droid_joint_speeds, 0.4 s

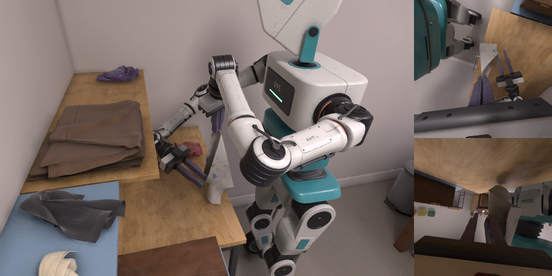R joints 63 12 -89 44 -35 91 66, 396 31 889, -65 70 -31, -73 -68 0, 29. L joints 91 26 -69 113 -77 91 -152, 346 -3 1096, -6 -32 -95, 87 44 -20, 2. Torso joints 402. Base. Camera 546 756 1575, -18 -81 -55, -98 20 3

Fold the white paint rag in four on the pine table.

[0.01, -0.08, 0.00, -0.12, 0.00, 0.03, -0.01, 0.77, 0.00, 0.00, 0.00, 0.00, 0.00, 0.00, 0.00, 0.96, 0.000, 0.000, 0.000, 0.000]
